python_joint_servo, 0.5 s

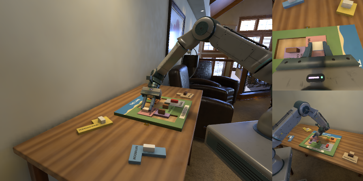R joints -28 52 4 88 43 68 42, 431 393 40, -57 44 -70, 61 80 0, 35. Torso joints 478. Camera -272 588 347, 94 -18 -27, -19 -98 1
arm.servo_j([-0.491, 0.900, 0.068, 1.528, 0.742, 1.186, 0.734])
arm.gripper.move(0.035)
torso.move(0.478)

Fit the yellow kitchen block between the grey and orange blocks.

arm.servo_j([-0.492, 0.877, 0.067, 1.532, 0.739, 1.199, 0.746])
arm.gripper.move(0.047)
